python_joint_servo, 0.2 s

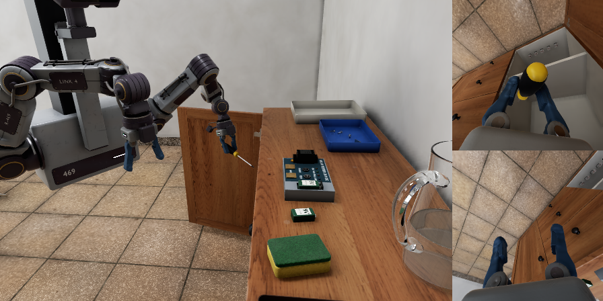R joints 156 -13 46 74 40 -77 7, 368 15 881, 0 0 -100, 0 100 0, 72. L joints 141 31 -94 119 -64 -18 -69, 141 520 679, 31 -2 -95, 6 100 0, 26. Torso joints 194. Base. Camera 1022 -309 1209, -67 62 -41, 69 73 -4
right.servo_j([2.715, -0.232, 0.798, 1.291, 0.703, -1.336, 0.123])
right.gripper.move(0.072)
left.servo_j([2.457, 0.547, -1.635, 2.082, -1.120, -0.315, -1.202])
left.gripper.move(0.026)
torso.move(0.194)
base.move(0.000, 0.000, 0.000)

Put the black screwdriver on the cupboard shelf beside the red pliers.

right.servo_j([2.714, -0.233, 0.799, 1.293, 0.697, -1.333, 0.131])
left.servo_j([2.457, 0.549, -1.632, 2.083, -1.117, -0.312, -1.204])
left.gripper.move(0.000)
torso.move(0.169)
